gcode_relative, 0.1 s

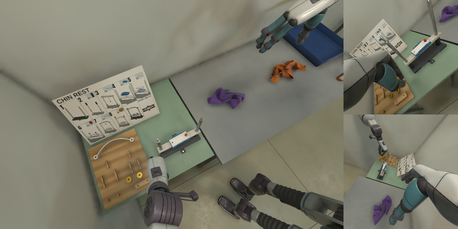R 513 -307 436, 0 0 -100, 59 81 0, 119, tips 21 -14 152, 30 130 154, 6 130 155. L 582 287 139, 5 9 -100, -86 51 1, 0, tips 22 -45 154, 25 -69 155, 9 -55 79. Base. Camera 501 276 837, 28 -29 -91, -75 -66 -2

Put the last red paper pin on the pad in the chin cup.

T2 G91 G1 X-5.5 Y-11.5 Z1.1 A2.9 B-2.6 C-0.1 S0.0
